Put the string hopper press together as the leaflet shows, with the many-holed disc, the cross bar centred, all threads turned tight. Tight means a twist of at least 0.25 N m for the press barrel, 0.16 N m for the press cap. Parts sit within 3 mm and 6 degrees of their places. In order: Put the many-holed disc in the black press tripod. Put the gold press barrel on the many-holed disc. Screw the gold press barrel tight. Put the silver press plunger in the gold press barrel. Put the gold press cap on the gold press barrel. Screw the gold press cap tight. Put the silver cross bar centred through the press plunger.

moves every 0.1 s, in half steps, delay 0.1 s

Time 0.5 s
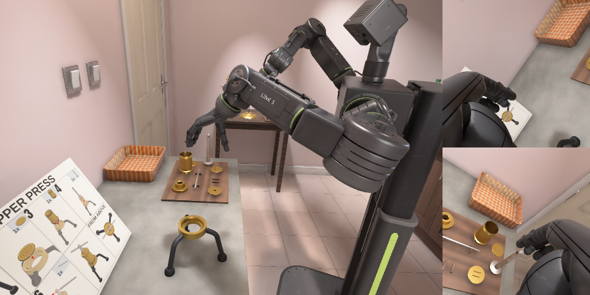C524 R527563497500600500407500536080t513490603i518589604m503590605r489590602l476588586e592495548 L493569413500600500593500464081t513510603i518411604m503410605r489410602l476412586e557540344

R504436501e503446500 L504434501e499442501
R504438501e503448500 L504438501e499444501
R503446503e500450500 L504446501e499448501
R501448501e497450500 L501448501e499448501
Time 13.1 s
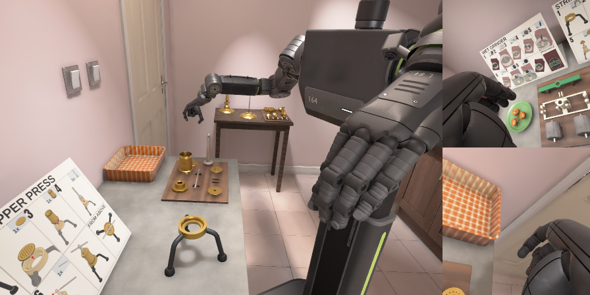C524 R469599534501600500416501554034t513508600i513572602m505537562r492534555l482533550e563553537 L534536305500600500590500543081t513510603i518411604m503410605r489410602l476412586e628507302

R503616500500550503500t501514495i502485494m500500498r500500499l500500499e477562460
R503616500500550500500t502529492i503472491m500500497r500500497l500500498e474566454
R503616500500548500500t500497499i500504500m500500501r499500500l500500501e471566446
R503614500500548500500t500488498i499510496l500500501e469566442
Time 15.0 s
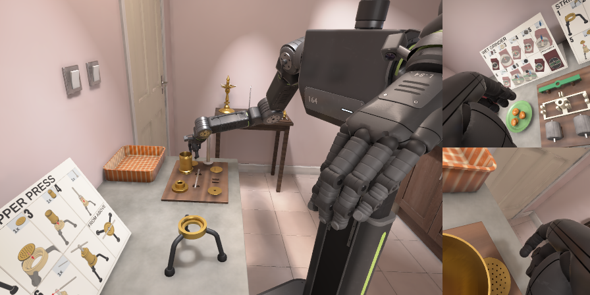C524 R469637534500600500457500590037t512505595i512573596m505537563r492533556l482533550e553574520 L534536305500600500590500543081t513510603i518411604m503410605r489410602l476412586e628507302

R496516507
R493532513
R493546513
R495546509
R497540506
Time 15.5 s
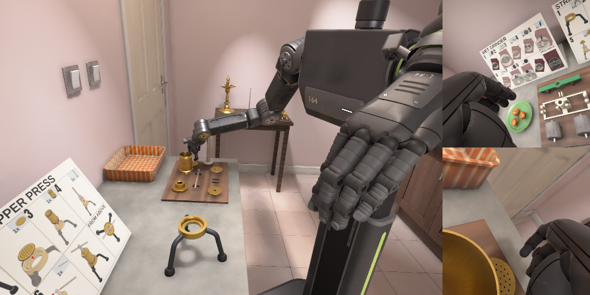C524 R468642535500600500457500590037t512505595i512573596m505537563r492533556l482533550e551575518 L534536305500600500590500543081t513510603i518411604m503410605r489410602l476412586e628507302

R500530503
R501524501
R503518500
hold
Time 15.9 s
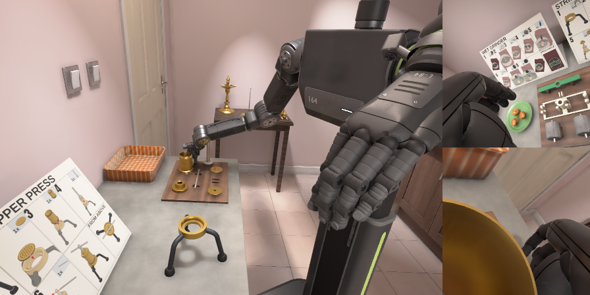C524 R468648536500600500457500590037t512505595i512573596m505537563r492533556l482533550e549577516 L534536305500600500590500543081t513510603i518411604m503410605r489410602l476412586e628507302

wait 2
R501504501
hold
R501506501t501500501i501500501
hold
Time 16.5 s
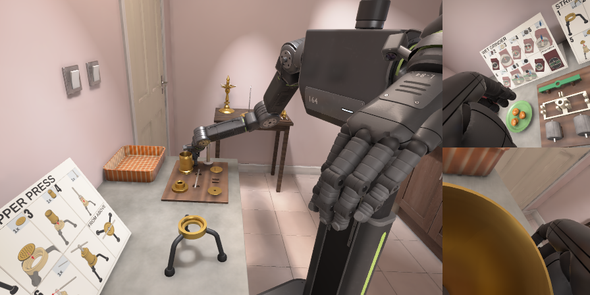C524 R468649536500600500457500590037t512505595i512573596m505537563r492533556l482533550e549577515 L534536304500600500590500543081t513510603i518411604m503410605r489410602l476412586e628507302

hold
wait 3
R500508503t500502498i500498497
Rt500505496i500495496
Ri500495496
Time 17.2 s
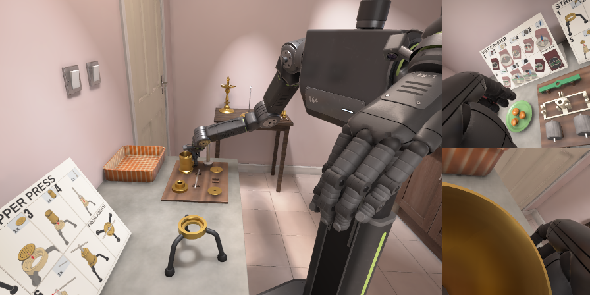C524 R468649536500600500457500590037t512505595i513573595m505537563r492533556l482533550e549577515 L534536304500600500590500543081t513510603i518411604m503410605r489410602l476412586e628507302

Rt501505498i500500499
R501502501i500496500
Rt500504500i501494500m500500498r500501498l500500499
Rl500500498
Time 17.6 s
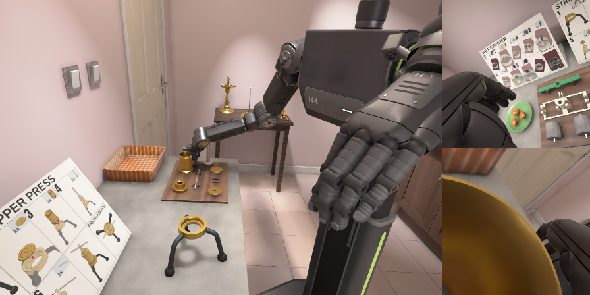C524 R468650536500600500457500590032t513509592i512571592m505537562r492533556l482533550e548577515 L534536304500600500590500543081t513510603i518411604m503410605r489410602l476412586e628507302

Rt499505499i501493499m500500497r500500498
Rr500500498
Rt499506499i501492499m500500498l501501499
hold
Rt500508499i502490498m500500498r500501498l500501498
hold
Rt500509499i502488498
hold
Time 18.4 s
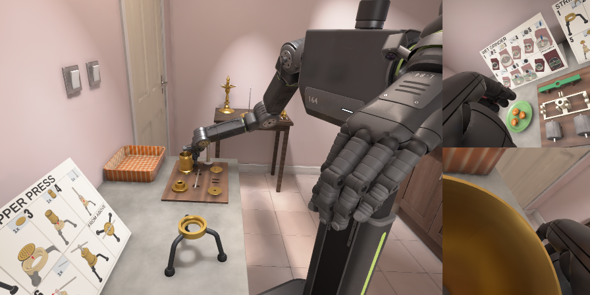C524 R468650536500600500457500590032t513509592i513571592m505537558r492535551l482534546e548577515 L534536304500600500590500543081t513510603i518411604m503410605r489410602l476412586e628507302

Rt500511498i501487497m500500499r500500499
hold
Rt500513498i502486497m500500498r500500499l501500499
Ri502485497r500500499
Rt500514497i502484496
hold
Rt500515497i502482495m500501499r500501499l500501499
hold
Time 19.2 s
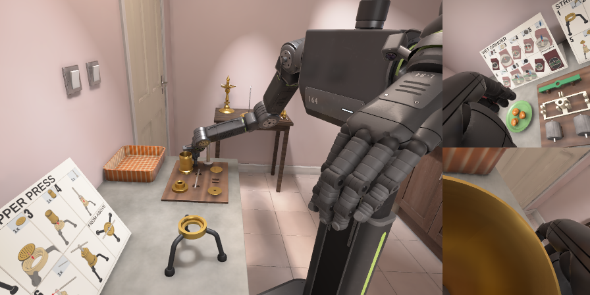C524 R468650536500600500457500590032t513510592i513571592m505537555r492535549l482535545e548577515 L534536304500600500590500543081t513510603i518411604m503410605r489410602l476412586e628507302

Rt500517497i502481495r500501498
hold
Rt500518496i503479494m500500499l500500499
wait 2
R501498501
R501490501500498500500
R501462501500494500500
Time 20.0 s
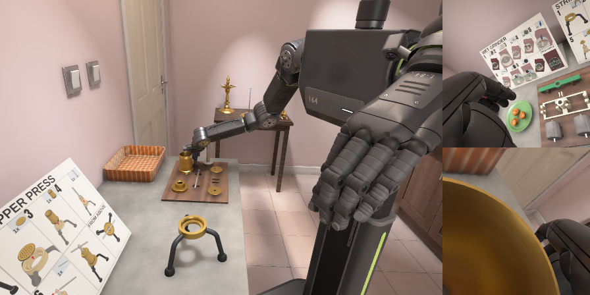C524 R468649536500600500457500590032t513509593i513571593m505538554r492536547l482535543e549577515 L534536305500600500590500543081t513510603i518411604m503410605r489410602l476412586e628507302

R501430501500488500500
R503396497500480500500e532458557
R505374491500476500500e534448564
R503362481500470500500e531442564
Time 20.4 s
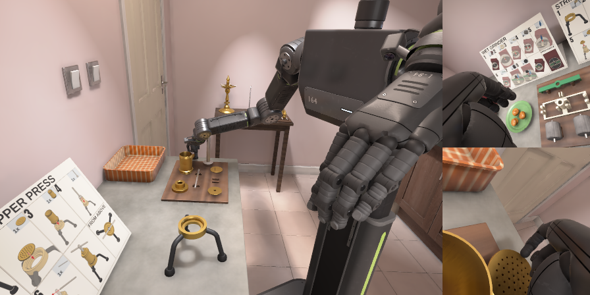C524 R468635536500600500449500586032t513509593i513571593m505538554r492536547l482535543e554572523 L534536305500600500590500543081t513510603i518411604m503410605r489410602l476412586e628507302

R504358471500468500500e528442558
R507362454500464500500
R510370439499462499500e513438550
R512384419499460499500e498422555
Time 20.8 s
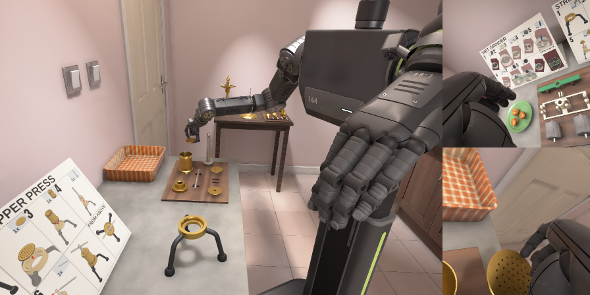C524 R468614531499600500436499576032t513509593i513571593m505538554r492536547l482535543e557565530 L534536305500600500590500543081t513510603i518411604m503410605r489410602l476412586e628507302

R516398400499460499500e485428546
R516422382500460497500e475442534
R518442370499460499500e456440527
R518464362499462499500e430428526
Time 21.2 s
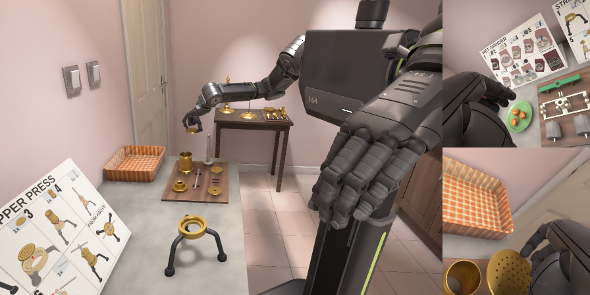C524 R470598514500600501420499560032t513509593i513571593m505538554r492536547l482535543e557554537 L534536305500600500590500543081t513510603i518411604m503410605r489410602l476412586e628507302

R519482358499464499500e406420520
R521498359499468499500e387422505
R521508367499472499500e375426488
R519512393499478499500e387438478
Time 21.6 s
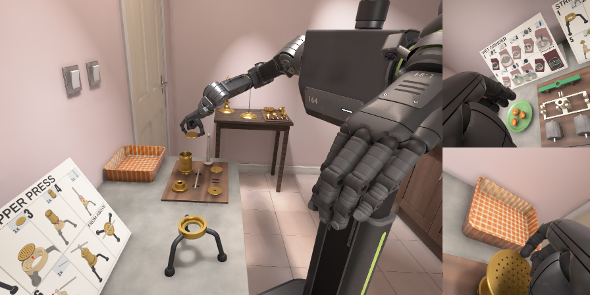C524 R474596487500600501409499541032t513509593i513571593m505538554r492536547l482535543e537539540 L534536305500600500590500543081t513510603i518411604m503410605r489410602l476412586e628507302

R514510426499486499500e416454480
R509508449497490500500e438468479
R507506460497492500500e448472480
R507506463497492500500e450472478
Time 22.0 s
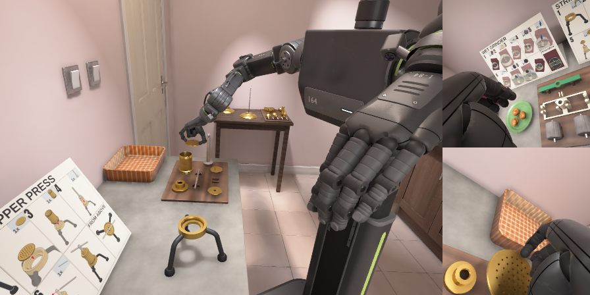C524 R475598477500600501406500534032t513509593i513571593m505538554r492536547l482535543e527534537 L534536304500600500590500543081t513510603i518411604m503410605r489410602l476412586e628507302

R507506463499492499500e451474477
R506506464499492499500e451472474
R508508459499492499500e446474467
R508508453500492500500e439476457
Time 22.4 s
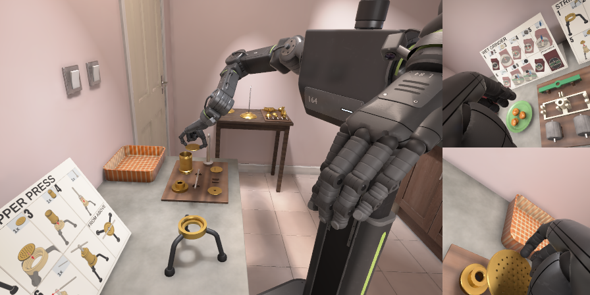C524 R476599470500600500405500530032t513509593i513571593m505538554r492536547l482535543e518530533 L534536305500600500590500543081t513510603i518411604m503410605r489410602l476412586e628507302

R509508449500490500500e436476449
R508508447500490500500e435472446
R508508447500490500500e439478442
R511514429501486499500e427478422
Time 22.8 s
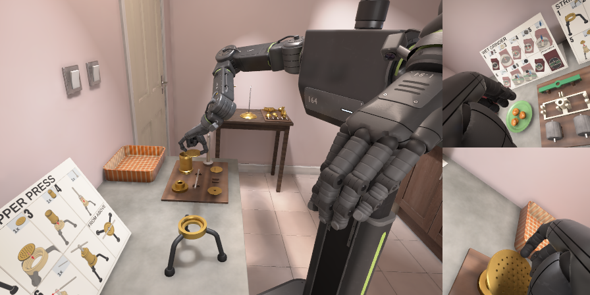C524 R478601460500600499403500524032t513509593i513571593m505538554r492536547l482535543e506525523 L534536305500600500590500543081t513510603i518411604m503410605r489410602l476412586e628507302

R514520402503480500500e413482388
R517524378501476501500e408484358
R520526363500474500500e420494348
R521526359500474500500e440512353
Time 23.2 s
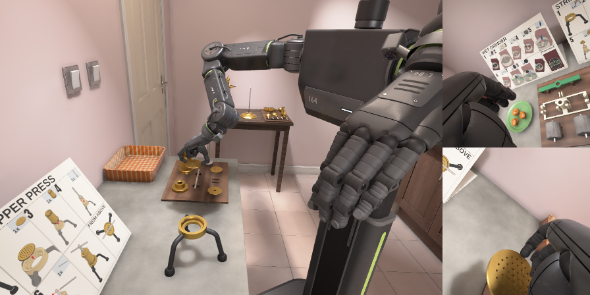C524 R480605442500600500401500512032t513509593i513571593m505538554r492536547l482535543e491523503 L534536305500600500590500543081t513510603i518411604m503410605r489410602l476412586e628507302

R521526359500474500500e457520360
R522526360500474500500e473530367
R522526360499474499500e485530372
R521526367497474500500e495530381
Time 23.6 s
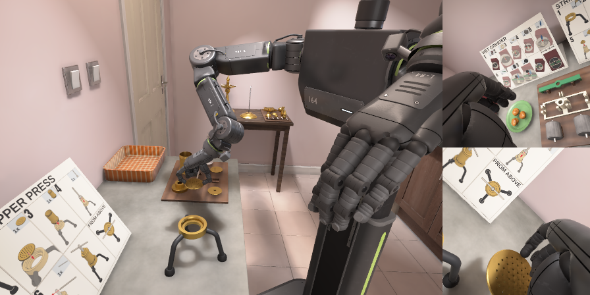C524 R482609421500600501400500499032t513509593i513571593m505538554r492536547l482535543e486526485 L534536304500600500590500543081t513510603i518411604m503410605r489410602l476412586e628507302

R519524379497476500500e503528394
R516520400497480500500e506522416
R512514424497486500500
R509508454499490499500
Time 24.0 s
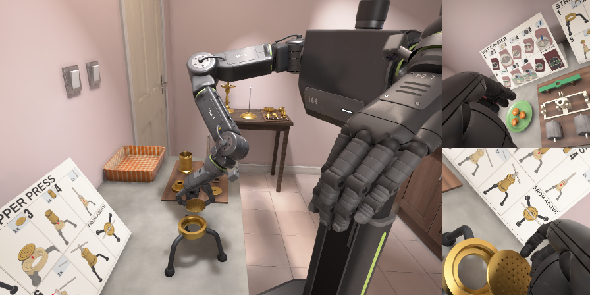C524 R486614399500600501401500485032t513509593i513571593m505538554r492536547l482535543e486531463 L534536304500600500590500543081t513510603i518411604m503410605r489410602l476412586e628507302

hold
R501500496
R499500501499500501500
hold
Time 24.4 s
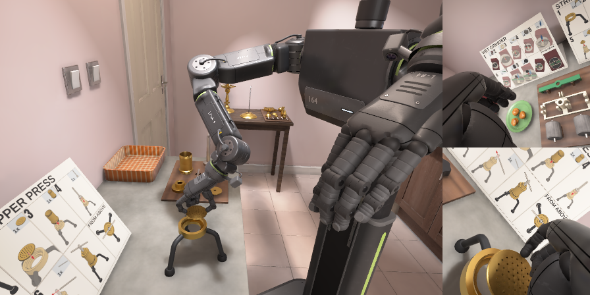C524 R486615396500600500401500483032t513509593i513571593m505538554r492536547l482535543e486532461 L534536304500600500590500543081t513510603i518411604m503410605r489410602l476412586e628507302

hold
R493518502
R486534501
R487546502
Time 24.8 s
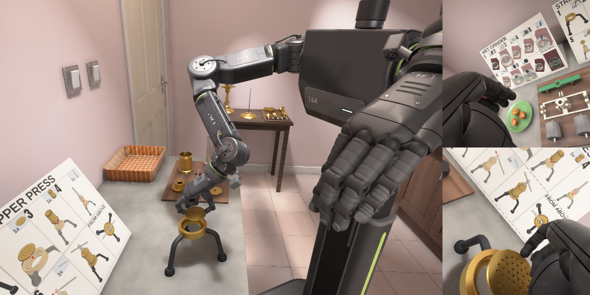C524 R485616396500600500401500483032t513509593i513571593m505538554r492536547l482535543e486532461 L534536304500600500590500543081t513510603i518411604m503410605r489410602l476412586e629507302

R490542502
R497534503e507518490
R500522503
R500512503
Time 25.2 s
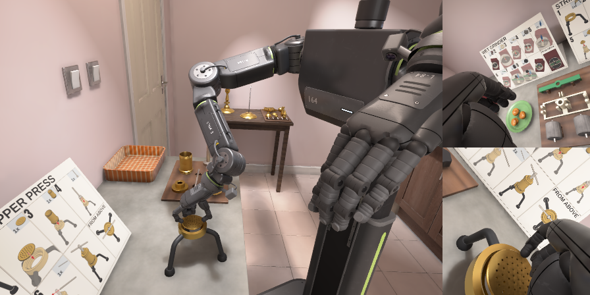C524 R484624396500600500401500483032t513509593i513571593m505538554r492536547l482535543e488537460 L534536304500600500590500543081t513510603i518411604m503410605r489410602l476412586e629507302

R500506503t500515496i502484496m500500499
Rt500505499i501494499m500500499
Rt500499501i500500501m500500501
Rt500498502i500501502m500500501
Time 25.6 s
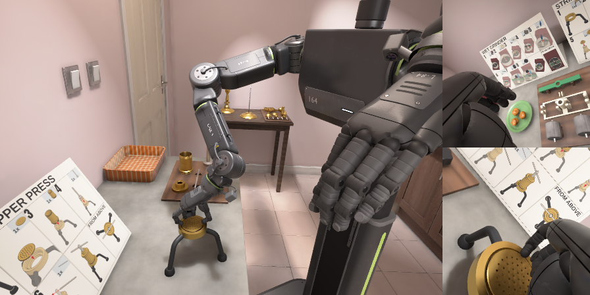C524 R483624396500600500401500483032t513509593i513571593m505538553r492536547l482535543e488537459 L534536304500600500590500543081t513510603i518411604m503410605r489410602l476412586e629507302

Rt501498503i500502503
Rt500498502i500502502
R503500503i500502501
R503498503t500497501
R503496503t500493504i500505504
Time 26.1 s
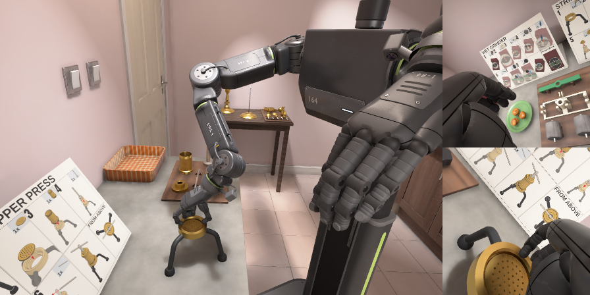C524 R483624396500600500401500483033t513509595i513571595m505538554r492536547l482535543e488537459 L534536304500600500590500543081t513510603i518411604m503410605r489410602l476412586e628507302

R502492504t500492504i500506504
R502488504t500492503
R502482504t500491502i500507502
R503470503t499491500i500501500
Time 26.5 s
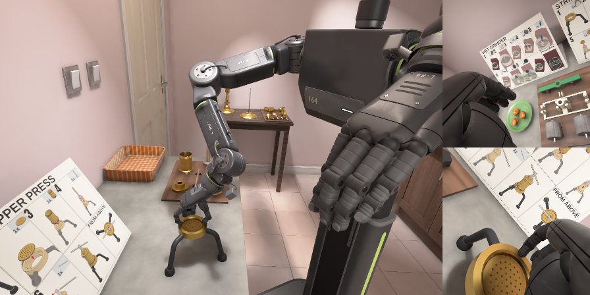C524 R483623396500600500401500483038t513507599i513577599m505538554r492536547l482535543e488536460 L534536304500600500590500543081t513510603i518411604m503410605r489410602l476412586e628507302

R510452504t500497499i500498499m500499502r500500501l500500501
R516440504t500502499m500499505e490466507
R517444505t500503499m500499506r500498505l500498504e491460498
R514456505t500502499m500500505r500499503l500499503e493462496
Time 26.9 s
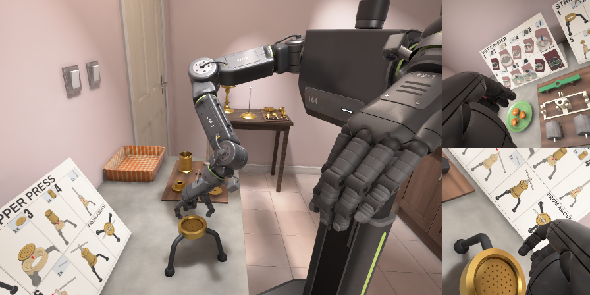C524 R485615396500600500401500483042t513502599i513576599m505537557r492536548l482535544e486531461 L534536304500600500590500543081t513510603i518411604m503410605r489410602l476412586e629507302

Rm500500504e495472493
R506488503r500500502l501499503
hold
R502498504
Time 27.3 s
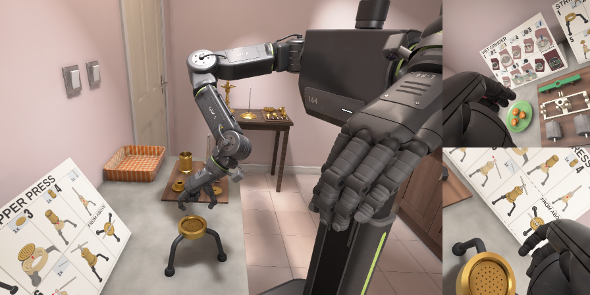C524 R487611396500600500401500483040t513503598i513576599m505537562r492534552l482533548e486528461 L534536304500600500590500543081t513510603i518411604m503410605r489410602l476412586e628507302

Rr500500502l500500501
hold
Rl500500501
Rr500500501
Rt500498502i500502502m500500504
Rt500495505i502507505m499503519
Rt501490506i504509506m499523537
